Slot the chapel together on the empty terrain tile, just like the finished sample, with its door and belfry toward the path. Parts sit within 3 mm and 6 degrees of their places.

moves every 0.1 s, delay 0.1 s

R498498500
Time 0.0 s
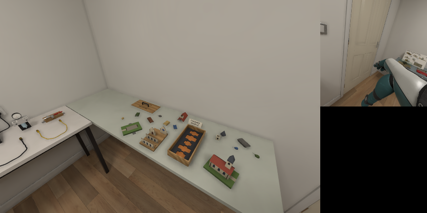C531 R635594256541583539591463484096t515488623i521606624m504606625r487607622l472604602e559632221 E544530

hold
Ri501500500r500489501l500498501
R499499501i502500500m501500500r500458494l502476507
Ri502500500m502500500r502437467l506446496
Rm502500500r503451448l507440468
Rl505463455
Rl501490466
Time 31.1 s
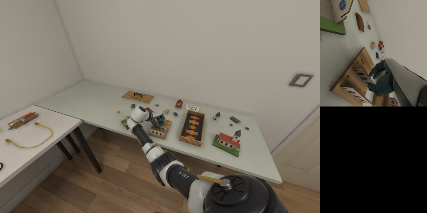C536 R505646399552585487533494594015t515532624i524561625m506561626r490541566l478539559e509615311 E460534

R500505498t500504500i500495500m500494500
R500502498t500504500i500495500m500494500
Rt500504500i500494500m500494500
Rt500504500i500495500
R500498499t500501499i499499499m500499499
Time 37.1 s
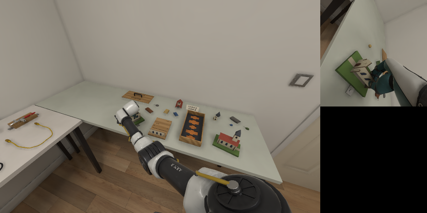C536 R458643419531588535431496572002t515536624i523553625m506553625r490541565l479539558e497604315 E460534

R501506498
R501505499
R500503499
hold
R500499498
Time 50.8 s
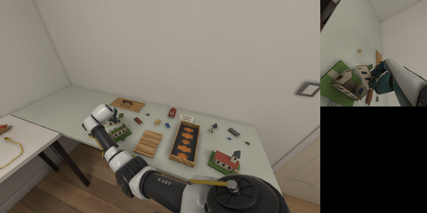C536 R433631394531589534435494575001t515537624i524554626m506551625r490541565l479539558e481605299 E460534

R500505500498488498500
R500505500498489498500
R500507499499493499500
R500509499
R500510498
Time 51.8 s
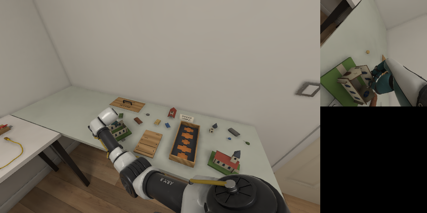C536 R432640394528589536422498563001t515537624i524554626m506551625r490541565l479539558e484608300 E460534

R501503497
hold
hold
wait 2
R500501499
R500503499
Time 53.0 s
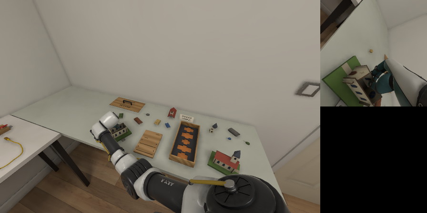C536 R432646394528589536422498563001t515537624i524554626m506551625r490541565l479539558e485609299 E460534

R500500499
hold
hold
Rt500501500
Rm500499500
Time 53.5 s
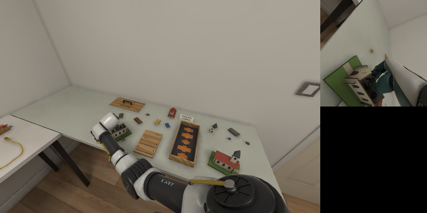C536 R432647394528589537422498563001t515537624i524554626m506551625r490541565l479539558e485609299 E460534

Rt500499500i500501500m500501500
Rt500497500i500504500m500504500
Rt500495500i500506500m500506500
Ri500507500m500509500r500500501l500500501
Rt500499500i500504500
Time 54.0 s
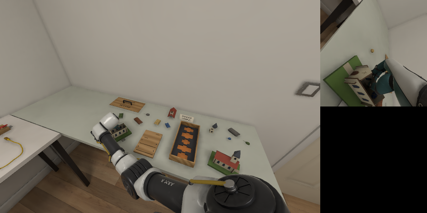C536 R432647394528589536422498563008t515534624i524557626m506555625r490541565l479539558e485609299 E460534

hold
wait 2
R500497499
hold
hold
R500498498
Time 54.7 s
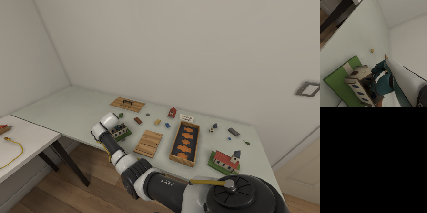C536 R432647394528589536422498563014t515533624i524561626m506562625r490541566l478539559e485609299 E460534

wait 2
R500491499t500488500i500511500m500511500
R500483499t500483500i500517500m500516500
R500472499m500514500
R502465499
R514464505500498499500
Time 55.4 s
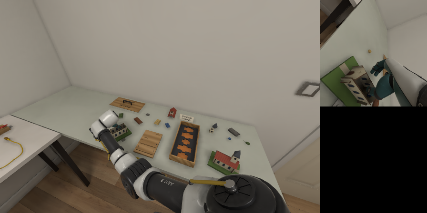C536 R432641394528589537422498563043t515518625i524576626m506576626r490541566l478539559e485608299 E460534

R529471512501497499500
R543484519502495499500
R550497522502494499500
R553504523502494499500
R553505523502494499500
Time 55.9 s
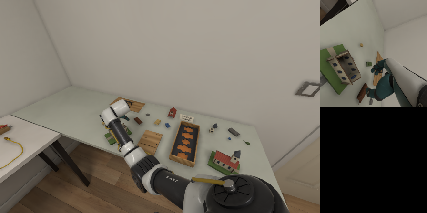C536 R448631402526588540418498558048t515516624i524578626m506578626r490541566l478539559e494612305 E460534

R552505523502494499500
R552504523502494499500
R553504523502494499500
R553504523503494499500
R553505523503494499500
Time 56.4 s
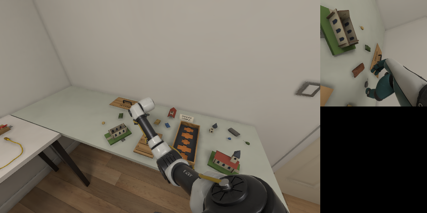C536 R475634414523586546412497548048t515516624i524578626m506578626r490541566l478539559e518615314 E460534

R552505523502494499500
R552504523502494499500
R553504523503494499500
R553504523503494499500
R553504523502494499500
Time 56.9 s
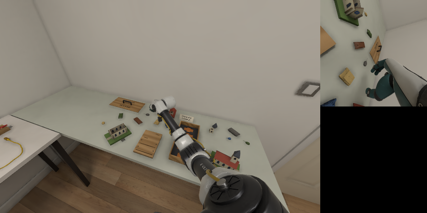C536 R502637428519583552408497538048t515516624i524578626m506578626r490541566l478539559e541610321 E460534

R550503522502494499500
R546504520502495500500
R532507513502496500500
R517508506
R506506501
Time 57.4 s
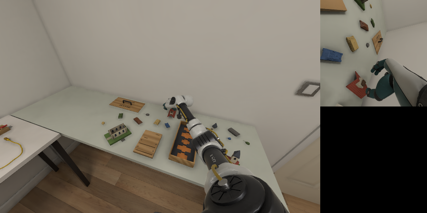C536 R526641439515581557404497529048t515516624i524578626m506578626r490541566l478539559e551600327 E460534

R502502499
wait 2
R500498498
hold
R500498498
hold
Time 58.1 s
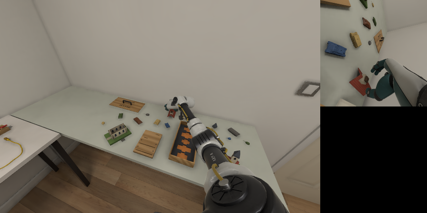C536 R528643440515581557404497529048t515516624i524578626m506578626r490541566l478539559e550599328 E460534

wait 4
R500497498
hold
hold
hold
R500500497t500506500i500494500m500495500
R500503497
R500508498t500505500i500494500m500495500
R500511498t500504500i500494500m500495500
R500510498t500504500i500494500m500495500
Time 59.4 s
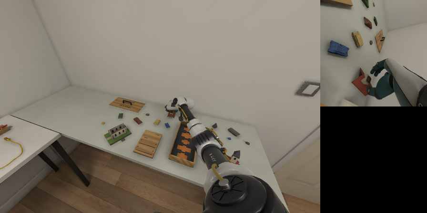C536 R528646440515581557404497529036t515521624i524572626m506573626r490541566l478539559e550599328 E460534

R500507498t500504500i500494500m500495500
R500504498t500504500i500494500m500495500
Rt500505500i500494500m500495500
R500499498t500505500i500493500m500494500
Rt500500499i500498500m500494500
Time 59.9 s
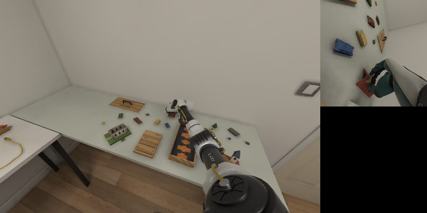C536 R528650440515581557404497529022t515527625i524563626m506564626r490541566l478539559e548600328 E460534

Rt500503499i499497499m500499499
Rt501512497i499494498m500497498r500500499l500500499
Rt502521494i498490496m500494496r500500497l501500497
Rt503526492i498487496m500490496
Rt503524492r500500497l501501497
Rr500500497
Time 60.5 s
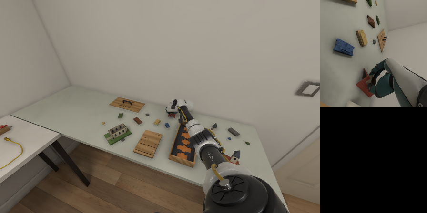C536 R528650440515581557404497529019t515528624i524561626m507562625r490540563l479539557e548600328 E460534

Ri498487495l500500498
R499494498r499500497l500500498
R499486498
R500474498r500501497l500501498
R501463498
R500461498
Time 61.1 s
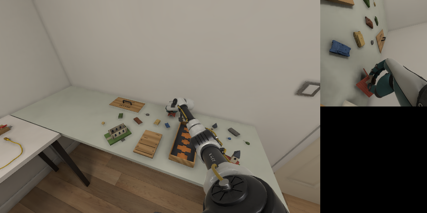C536 R528646440515581557404497529019t515528624i524561626m507562625r490541558l479540553e550599328 E460534

R500468498r500501499l500501499
R500479498500499500500
R500489498
Rr499501499l500500499
hold
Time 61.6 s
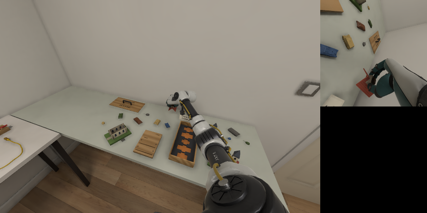C536 R528633440514581557404497528018t515528624i524561626m507562625r490542557l478542552e554597328 E460534

hold
B496502500
B485507500
R500496496 B471513500
B464516499
B467515499
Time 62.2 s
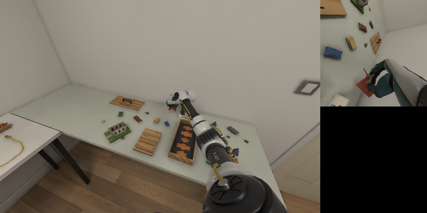C536 R528634438514581556404498528018t515528624i524561626m507562625r490543556l478542551e556597325 E460534

B479510499
hold
hold
hold
Rt504523492m499490495
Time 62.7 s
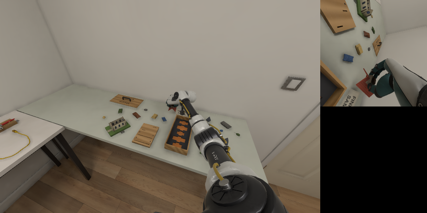C536 R528633441514581557404497528018t515528624i524561626m507562625r490543556l478541551e552597330 E460534

hold
hold
hold
hold
hold
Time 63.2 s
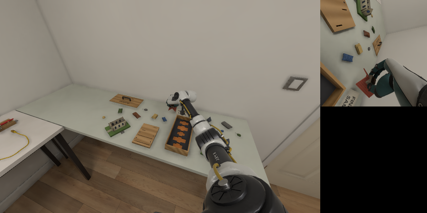C536 R528632440514581557404497528018t516528624i525561626m506562625r490543556l478541551e554597329 E460534

hold
R490496494500502500500
R479495489500503500500
R464495484500505500500
R454494482501507500500
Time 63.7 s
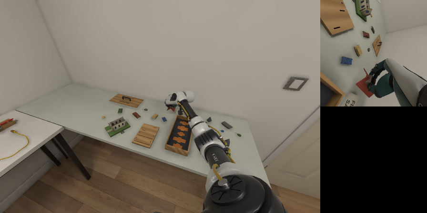C536 R524632438515581556405497530018t516528624i525561626m506562625r490543556l478541551e553599327 E460534

R448494480501508500500
R446493479500508500500
R446493479500508500500
R446493479500509500500
R446494479500509499500
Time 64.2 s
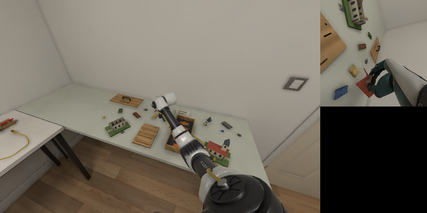C536 R498630428523581554410497542018t516528624i525561626m506562625r490543556l478541551e536610321 E460534

R445493478500508499500
R446493478500508500500
R447493479501508500500
R445493479501509500500
R446494479500509499500
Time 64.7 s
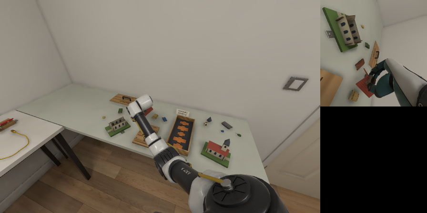C536 R471628418531581550417497556018t516528624i525561626m506562625r490543556l478541551e509612314 E460534

R446493479500508499500
R447493479501508500500
R446493479501508500500
R447494479500508500500
R448494479500508500500
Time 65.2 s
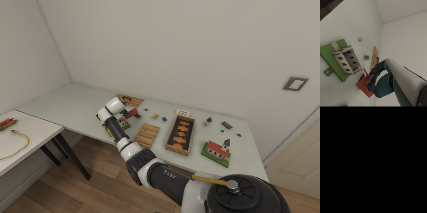C536 R443625407539581545427497568018t516528624i525561626m506562625r490543556l478541551e486604307 E460534

R454497481501507500500
R469504487501504500500
R486511494500502500500
R497510498m499491496
R500504498
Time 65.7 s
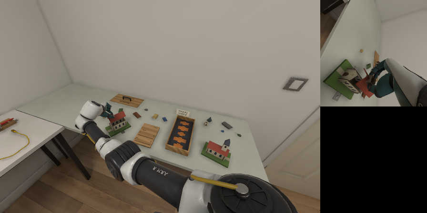C536 R424627400543581541434498575018t516528624i525561626m506562625r490543556l478541551e474591305 E460534

R500500498
hold
Rt502522493i497485495m500493498
hold
hold
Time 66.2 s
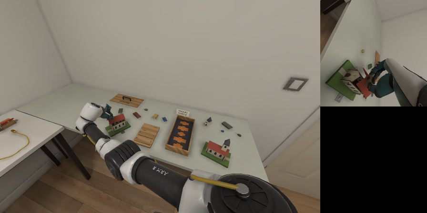C536 R424629400543581540434498575017t516529624i525562626m506561624r490543556l478541551e474590305 E460534

hold
hold
hold
R501500498504500500500
R501501498508501499500
R500503497510501498500
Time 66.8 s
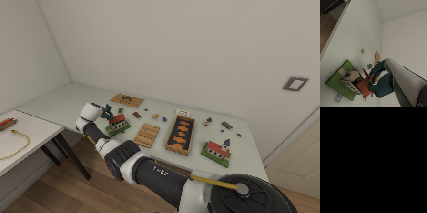C536 R424629400543580542434496575017t515529624i525562626m506561625r490543556l478541551e474591305 E460534

R499501497510501498500
R500503497510501498500
R501502497509501498500
R501505497505500498500
R500507498
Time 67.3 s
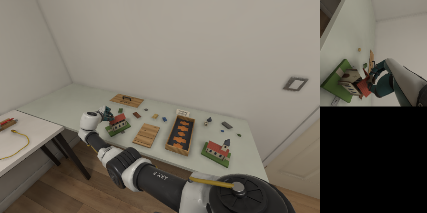C536 R424631400547570554435486575017t515529624i525562626m506561625r490543556l478541551e476596302 E460534

R500508499501500500500
R500507499
R500507499
R500505499
R501503498
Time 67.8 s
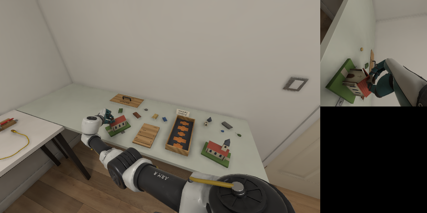C536 R424635400547569555435485575017t515529624i525562626m506561625r490543556l478541551e476596302 E460534

R501501498t504521493i496484494
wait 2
Rt503516496i498488496m500494498
Rt501506499i499496499m500498499
Rt500499500i500501500m500501500
Rt500497500i500503500m500504500
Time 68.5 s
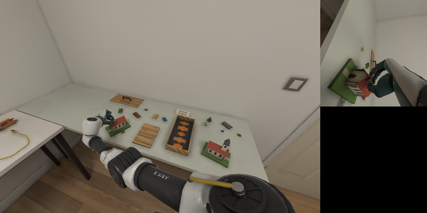C536 R424636400547569555435484574019t515528624i524562626m506561625r490543556l478541551e476596302 E460534

Rt500495499i500505499m500506500
Rt500494500i500508499m500507500r500500503l501499504
R500497499t500498500i500506499m500505500r500499504l500499503
Ri500502500r500498507l501498506
Rl500499503
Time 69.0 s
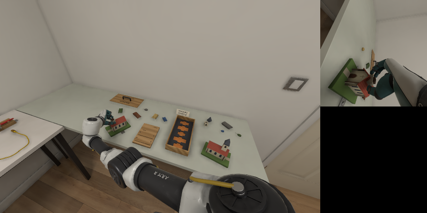C536 R424637400547569555435485575032t515523624i524571625m506570625r490542560l478540554e476596302 E460534

Rm501500500r500501503l500500503
Rr500500502l500500502
Rr500500502l501499502
Rr500499502l501500501
Rl501500501
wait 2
R500491498t500492500i499508500m500508500
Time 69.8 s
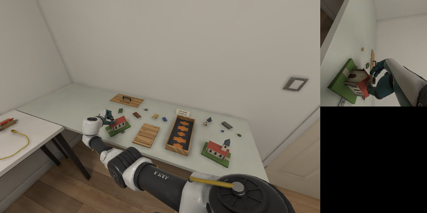C536 R424637400547569555435485575031t515524624i524570625m507570625r490540566l479539559e476596302 E460534

R501483498
R504473498
R511468499500502500500i500502500
R528477501499505501500
R546491504498508501500
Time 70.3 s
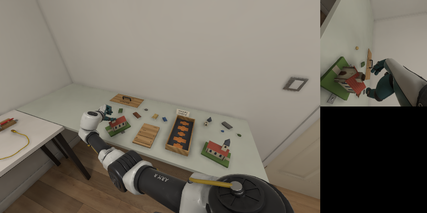C536 R427626400547569554436484576047t515516624i523578625m507578625r490540566l479539559e476598301 E460534

R556501505498509501500
R558502506499510501500
R557503505499510501500
R557503505499510500500
R557503504498510501500
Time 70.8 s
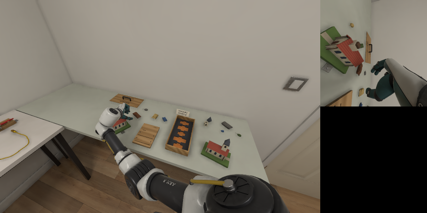C536 R456627403553572544450485585047t515516624i523578626m507578625r490540566l479539559e488611300 E460534

R557503504498510501500
R557503505498510501500
R557504505499510501500
R557503505499510501500
R557504505498509501500
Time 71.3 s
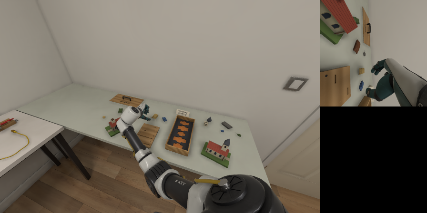C536 R486630406558575532466487593047t515516624i523578626m507578625r490540566l479539559e504619303 E460534

R557503505498509501500
R557503505498510501500
R556503505499510501500
R557503505499510501500
R557503504498509501500
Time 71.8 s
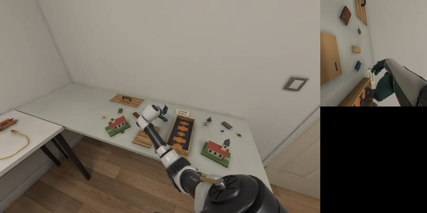C536 R516633408561577519482489598047t515516624i523578626m507578625r490540566l479539559e525621308 E460534

R557503505498509501500
R557503505498510501500
R556503505499510501500
R557503505499510501500
R558503505498509501500
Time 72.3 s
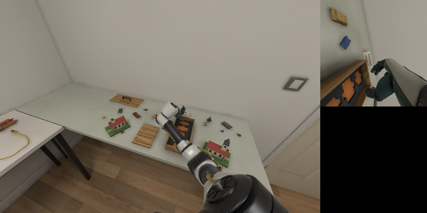C536 R546636411561579506500492600047t515516624i523578626m507578625r490540566l479539559e547617313 E460534

R558503505498509501500
R558503504499509501500
R557503504499510501500
R556503505499510501500
R550507504499508501500
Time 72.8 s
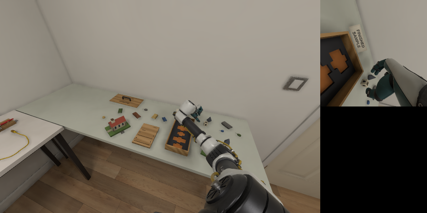C536 R576639414559580493517496598047t515516624i523578626m507578625r490540566l479539559e564607316 E460534

R542512503499506501500
R525515501499504501500
R509514500
R500510499
R499504499
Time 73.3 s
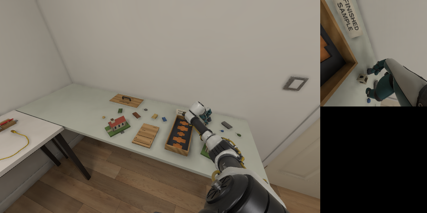C536 R590646415557581487525498597047t515516624i523578626m507578625r490540566l479539559e567604318 E460534

hold
hold
R500498498
hold
hold
hold
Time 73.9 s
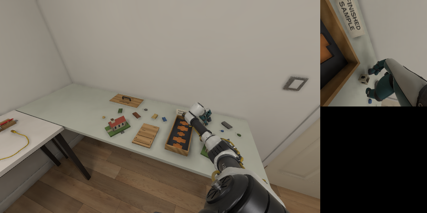C536 R590647415557581487525498597047t515516624i523578626m507578625r490540566l479539559e566604318 E460534

hold
R499500498t500505501i500495500m500496501
R499503498
R499507498t500505500i500495500m500495500
R500509499t500506500i500495500m500494500
R500509499i500495500m500494500
R500508499t500505500i500495500m500495500
